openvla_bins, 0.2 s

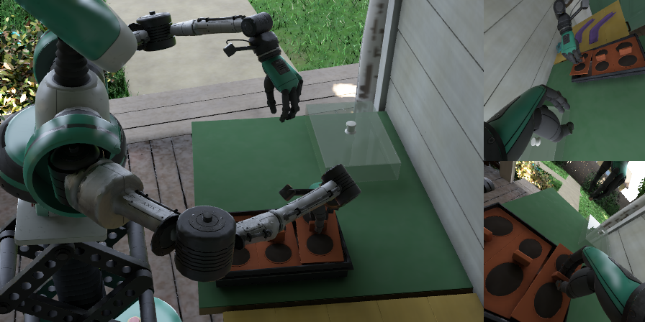R 169 138 1397, 2 79 61, -9 -60 79, 7, tips 15 32 125, 21 55 122, 5 54 119, -10 40 66, -22 39 59. L 93 -121 1556, 1 79 61, -64 -47 61, 26, tips 15 -27 124, 24 -67 125, 6 -67 125, -10 -40 66, -21 -39 59. Base. Camera 1856, -1 -79 -61

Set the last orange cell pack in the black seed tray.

127 129 130 114 119 127 0 128 128 128 128 128 128 128 128 128 128 128 128 128 128 128 128 128 128 128 128 128 68 128 128 128 128 128 128 128 128 128 128 128 128 128 128 128 128 128 128
